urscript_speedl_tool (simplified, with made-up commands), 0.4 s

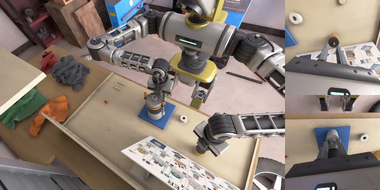R 23 633 400, 0 100 0, 94 0 -35, 29. L 181 629 150, 0 100 0, 54 0 -84, 25. Base. Camera 1586, -9 83 54, 99 11 0

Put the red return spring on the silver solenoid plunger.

right: speedl(in_tool([-0.005, -0.121, -0.077, 0.00, 0.00, 0.00]), a=5)
right: rq_move(188)
left: speedl(in_tool([0.000, 0.000, 0.000, 0.00, 0.00, 0.00]), a=5)
left: rq_move(197)
set_base([0.000, 0.000, 0.000])
